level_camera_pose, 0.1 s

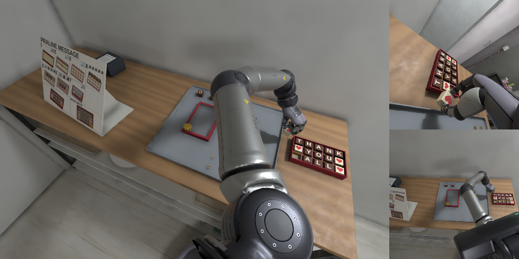R 364 550 432, 2 100 -3, 59 -3 -81, 14, tips 12 20 105, 13 57 106, 6 37 57, -9 35 51. Base. Head -46 52. Camera 1427, 0 78 62, 100 0 0
R591637358502600497559497419014t500500500i500500500m500500500r500500500 B500500500 E500500

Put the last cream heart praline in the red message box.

R593637352501600497530497405000t501505499i501495499
